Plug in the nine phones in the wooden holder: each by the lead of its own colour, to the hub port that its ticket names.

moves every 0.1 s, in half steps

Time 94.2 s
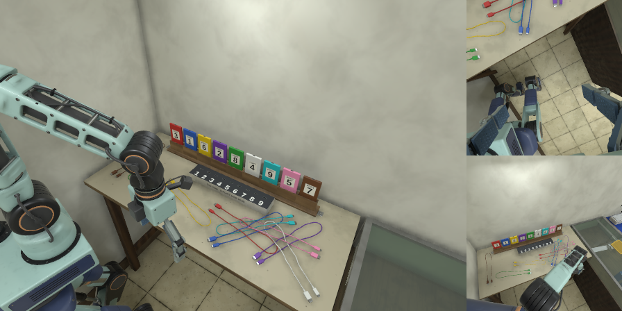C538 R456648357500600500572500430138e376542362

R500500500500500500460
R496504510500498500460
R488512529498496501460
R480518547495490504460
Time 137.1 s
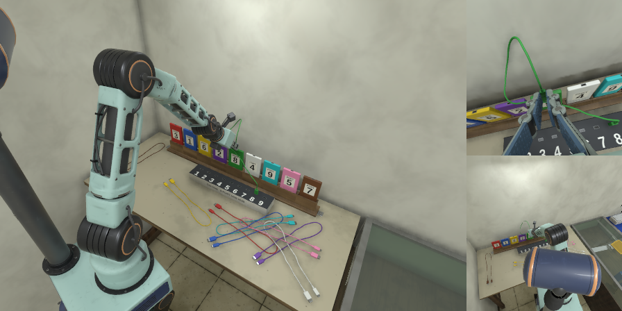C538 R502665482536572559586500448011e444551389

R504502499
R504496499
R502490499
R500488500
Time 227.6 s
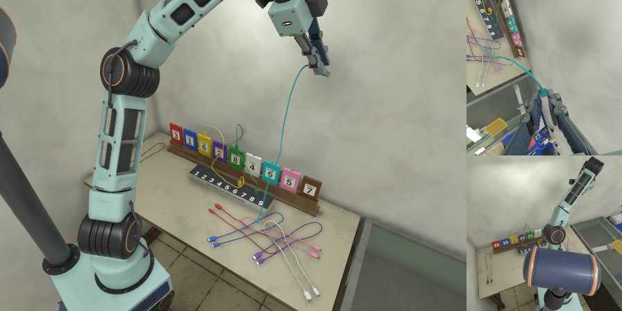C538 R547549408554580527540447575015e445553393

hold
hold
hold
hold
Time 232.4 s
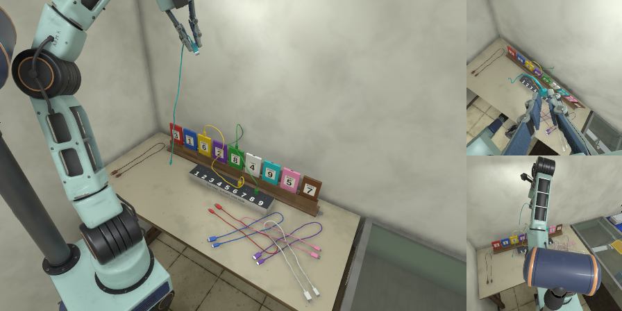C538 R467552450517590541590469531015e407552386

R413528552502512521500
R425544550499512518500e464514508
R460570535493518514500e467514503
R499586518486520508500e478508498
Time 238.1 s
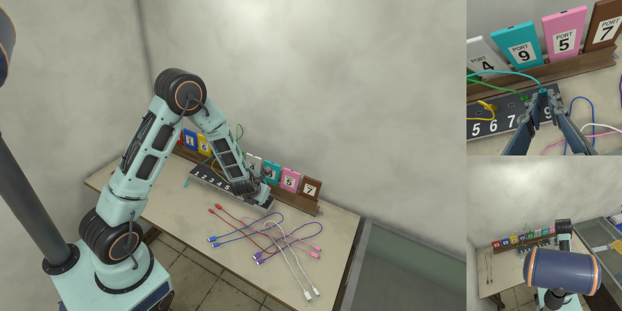C538 R533693441534575557586500448015e470562393

hold
R500508500
hold
hold
R499514498
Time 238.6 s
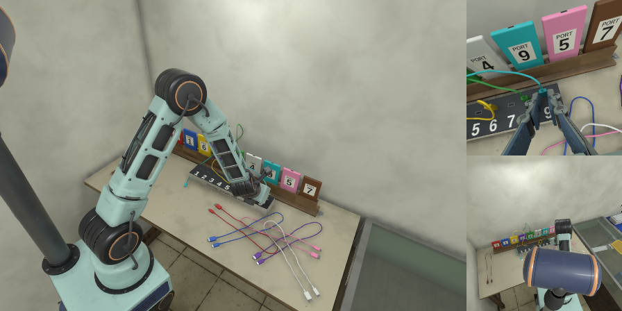C538 R533693441534575557586500448015e471562393

R497520499
R497528499
R499530498
R499530498495500504500
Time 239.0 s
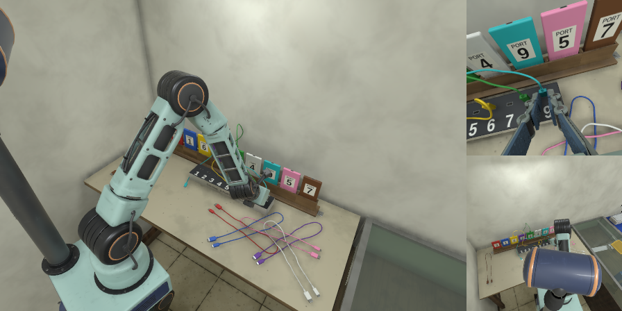C538 R533695441535574558585500448015e472564395

hold
R497526499
R497524499
R497516499
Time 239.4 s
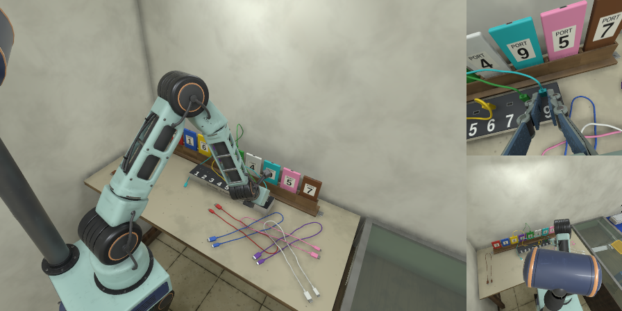C538 R533695441535573558585500448015e472564395

R500508500
R500502500
R500500500
R500498500
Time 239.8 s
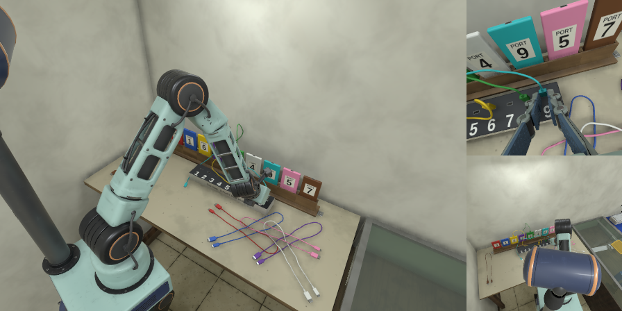C538 R533695441534575556585500448015e471563393

hold
hold
R500500500500500500510
R500500500500500500508
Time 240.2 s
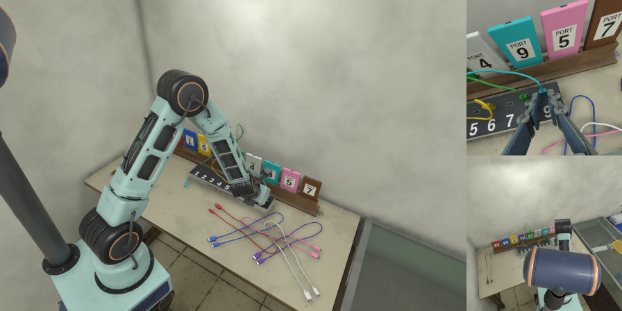C538 R533695441534575556585500448018e471563393

hold
hold
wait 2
R495490493
R490478485
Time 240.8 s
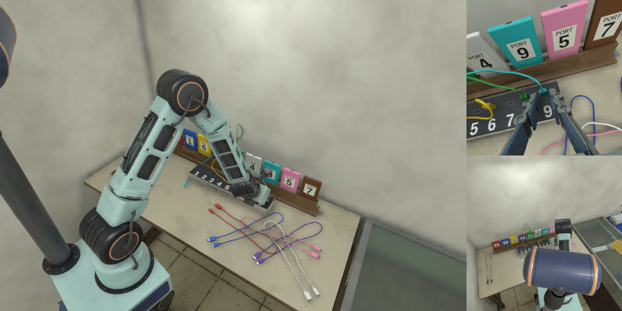C538 R532694441534576556585500448023e471562393

R484464472
R479454463
R474442457
R472436453
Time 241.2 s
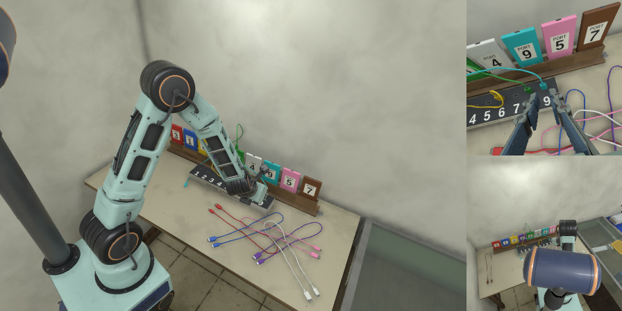C538 R528684433534575556585500448023e464554382

R474442457
R480454465
R486466476
R491478482
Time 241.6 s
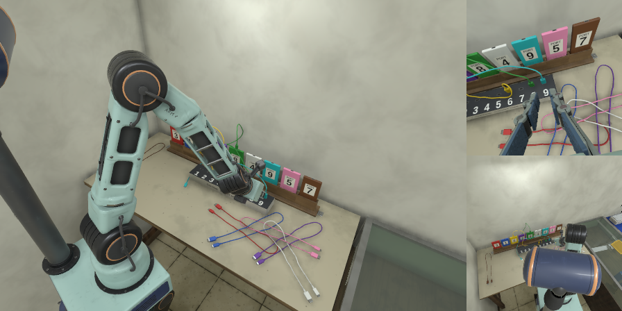C538 R523673425534575556585501448023e455547370

R494490491
hold
hold
hold
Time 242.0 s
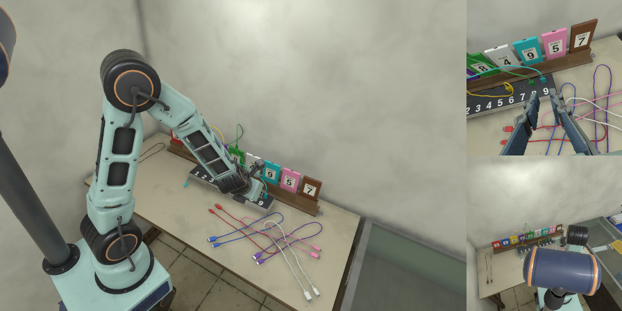C538 R523672424533576556585501448023e454546368

hold
B500501500
B499505500
B497511500
B496518500
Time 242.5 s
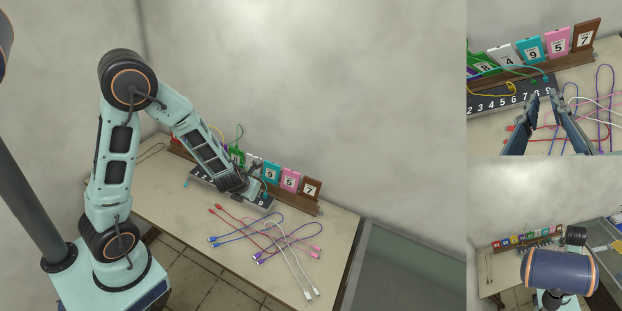C538 R520672426533576556585501448023e452546369

B495523500
B494527500
B493531500
B492534500
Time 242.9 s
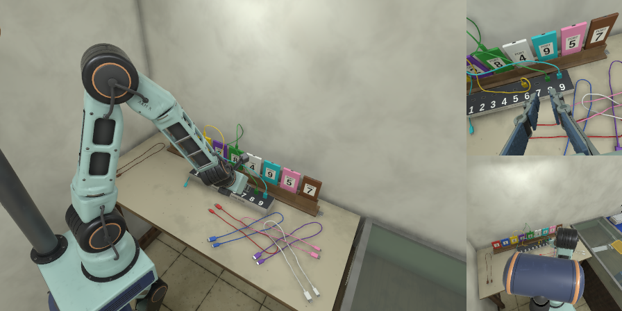C538 R509672432533576556585501448023e442546375

B491536500
B492535500
B492534500
B492533500
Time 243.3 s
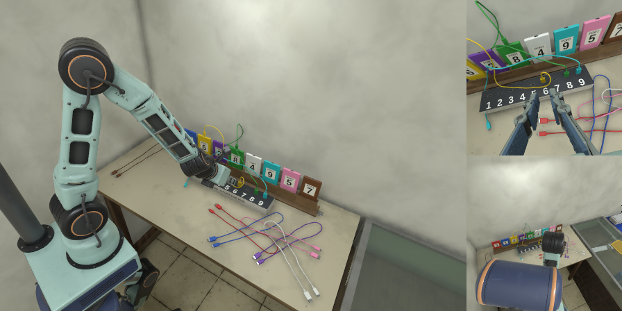C538 R495672441533576556585501448023e428546384

B493531500
B494527500
B495522500
B496518500
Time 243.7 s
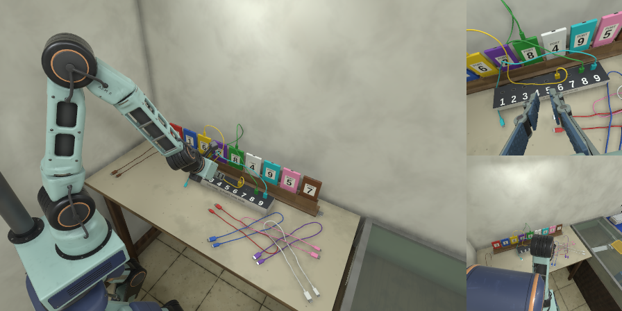C538 R486672447533576556585501448023e418546390

B497512500
R500500500 B499506500
hold
hold
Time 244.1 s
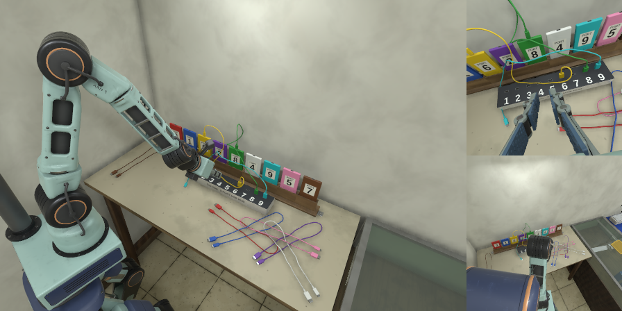C538 R484672448533576556585501448023e415546392

hold
hold
R499500503500500500495
R486502512498500501500
R471506525492498501500
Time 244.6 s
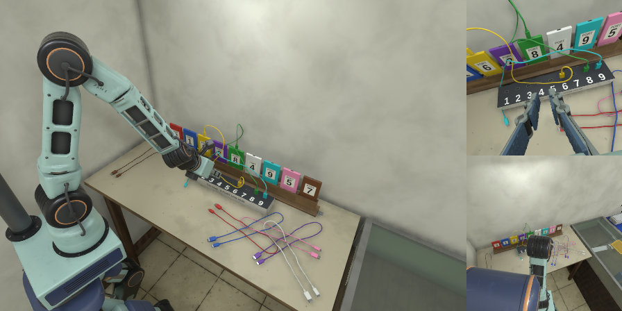C538 R483672449533576556585501448018e414546392

R462508535483496505500
R464506538476496505500
R474502532478498504500
R484498524484498502500
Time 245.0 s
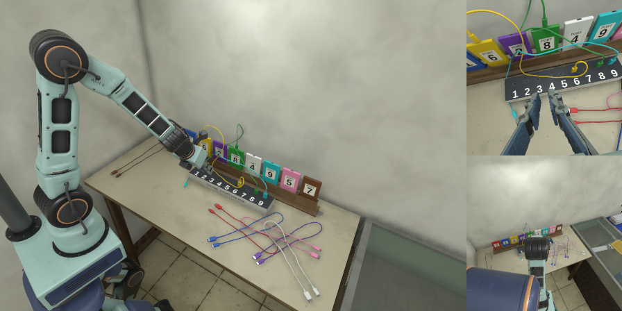C538 R475674456529585545587496451018e411545393

R489500520486496503500
R486502519484496504500
R481504523479496506500
R476506527473496507500
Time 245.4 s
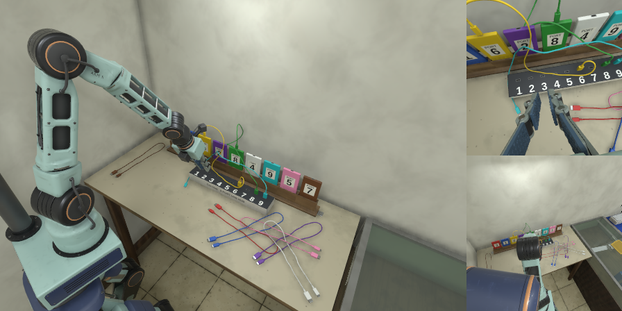C538 R471674460525591534589493454018e406546401

R474508528467494509500
R475506529465494510500
R477506529465494510500e463540586
R474506528466492512500e464548588
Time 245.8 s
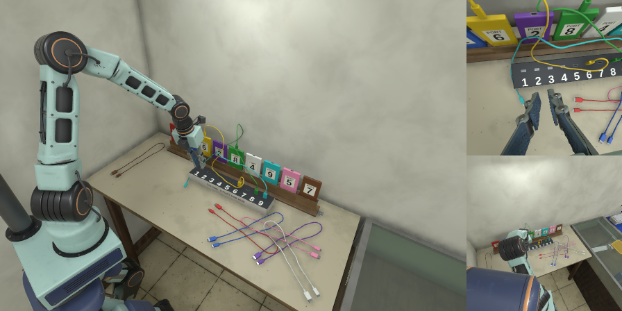C538 R466675466518598510591488461018e397553418

R474508528468492513500e473552584
R476510527468492513500e481558581
R477512529469492515500e486566579
R475514529469492515500e492574577
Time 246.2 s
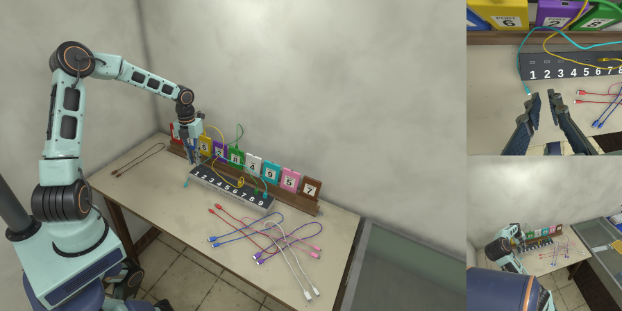C538 R461677472509599487595488470018e392565436

R474518528469492515500e499578572
R474522526470494516500e506584569
R476528525471494518500e515590563
R477536522471492518500e521598558
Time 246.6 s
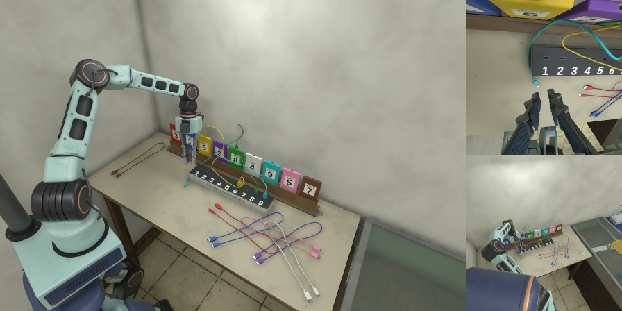C538 R456681478499594465597493477018e393584451

R481544516472494516500e522600549
R487550510476496514500e522602543
R491552504485498510500e511586532
R495546498494498507500e500550515
